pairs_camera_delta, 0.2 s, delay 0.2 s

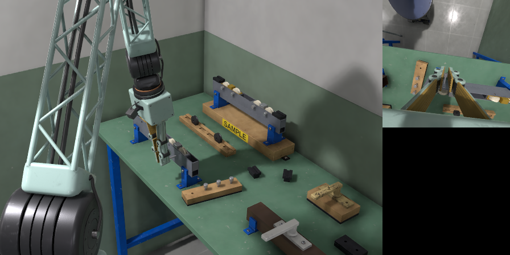R -92 92 1589, 13 82 56, -55 -41 72, 12. Base. Camera 991, 0 -86 -50

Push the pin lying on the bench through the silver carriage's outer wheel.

position x=+3 y=-1 z=+2 rotation rx=+0.3 ry=+0.0 rz=+0.2 grip=-12 | base forward=+0 left=+0 turn_left=+0.0
